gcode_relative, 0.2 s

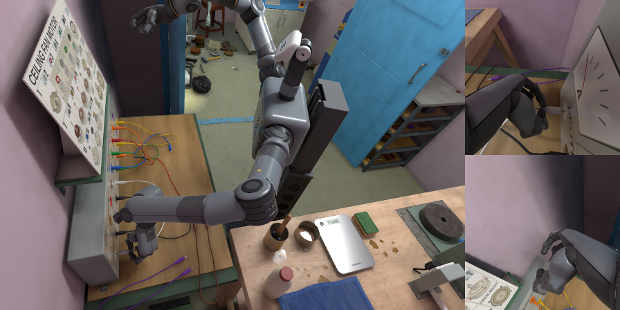R 627 -93 506, 50 66 -57, 67 -71 -24, 18, tips 17 23 107, 26 70 109, 6 44 75, -13 40 66. L 486 524 66, 55 7 -83, 67 -63 39, 0, tips 15 -34 108, 24 -50 109, 6 -44 69, -13 -42 61. Base. Camera 259 825 951, -5 -67 -74, -98 -9 16

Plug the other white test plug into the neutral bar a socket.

T1 G91 G1 X0.0 Y0.0 Z0.0 A0.0 B0.0 C0.0 S17.9
T2 G91 G1 X8.1 Y2.8 Z0.4
